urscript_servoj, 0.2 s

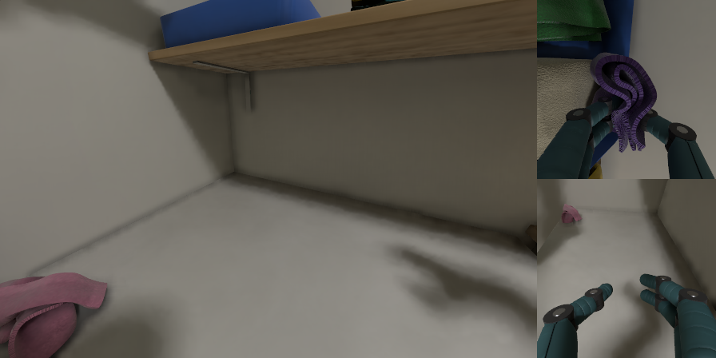R joints 48 83 -48 103 137 -51 11, 451 -226 981, 16 80 -58, 99 -11 12, 35, tips 0 -26 146, 12 25 146, -12 26 147. L joints 128 61 -109 66 91 -43 -140, 734 276 1299, 86 0 -51, 51 1 86, 4, tips 0 14 145, 12 -8 148, -12 -7 147. Torso joints 483. Base. Head 26 24. Camera 191 40 1073, 82 40 -41, 43 -90 0
servoj([0.8403, 1.4496, -0.8322, 1.7947, 2.3918, -0.8850, 0.1889]) # right
rq_move(185) # right
set_thumb([0.000, -0.026, 0.146]) # right
set_index([0.012, 0.025, 0.146]) # right
set_middle([-0.012, 0.026, 0.147]) # right
servoj([2.2380, 1.0583, -1.8976, 1.1579, 1.5908, -0.7516, -2.4436]) # left
rq_move(246) # left
set_thumb([0.000, 0.014, 0.145]) # left
set_index([0.012, -0.008, 0.148]) # left
set_middle([-0.012, -0.007, 0.147]) # left
set_torso([0.483])
set_base([0.000, 0.000, 0.0000])
set_head([0.4498, 0.4209])

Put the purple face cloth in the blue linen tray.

rq_move(184) # right
set_thumb([0.000, -0.027, 0.146]) # right
servoj([2.2367, 1.0591, -1.8950, 1.1618, 1.6015, -0.7699, -2.4544]) # left
rq_move(255) # left
set_thumb([0.000, 0.001, 0.141]) # left
set_index([0.012, 0.004, 0.143]) # left
set_middle([-0.012, 0.004, 0.143]) # left
